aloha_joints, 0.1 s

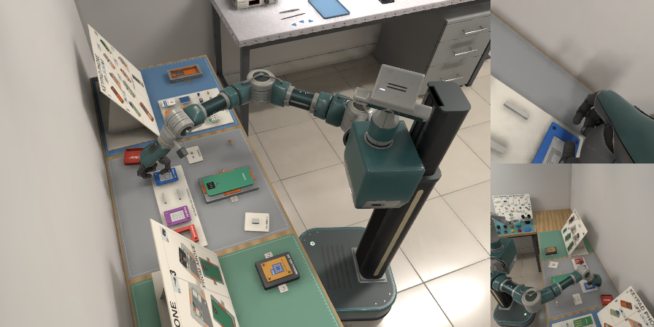R joints 92 28 -88 68 -104 58 -155, 727 -75 26, 1 1 -100, 95 31 1, 15, tips 17 26 106, 17 68 108, 6 44 74, -10 41 66, -22 39 60. Torso joints 450. Base. Camera 463 798 1094, -2 -65 -76, -100 3 1
[1.613, 0.496, -1.542, 1.182, -1.811, 1.019, -2.707, 0.15, 0.017, 0.026, 0.106, 0.017, 0.068, 0.108, 0.006, 0.044, 0.074, -0.010, 0.041, 0.066, -0.022, 0.039, 0.060, 0.450, 0.000, 0.000, 0.000]

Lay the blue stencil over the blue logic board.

[1.595, 0.493, -1.555, 1.184, -1.833, 1.003, -2.687, 0.15, 0.017, 0.026, 0.106, 0.017, 0.068, 0.108, 0.006, 0.044, 0.074, -0.009, 0.041, 0.066, -0.021, 0.039, 0.060, 0.450, 0.000, 0.000, 0.000]
